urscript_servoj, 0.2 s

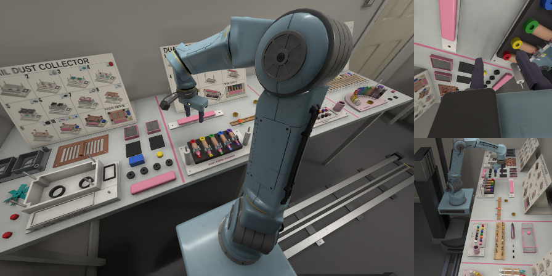R joints 40 15 55 107 -35 77 55, 469 40 120, 0 0 -100, -84 -54 0, 53. Torso joints 297. Base. Camera 12 154 502, 61 -25 -75, -38 -92 0
servoj([0.7031, 0.2614, 0.9666, 1.8664, -0.6149, 1.3457, 0.9647])
rq_move(69)
set_torso([0.297])
set_base([0.000, 0.000, 0.0000])

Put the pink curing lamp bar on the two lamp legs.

servoj([0.5937, 0.3939, 0.8290, 1.7441, -0.7012, 1.3480, 1.2272])
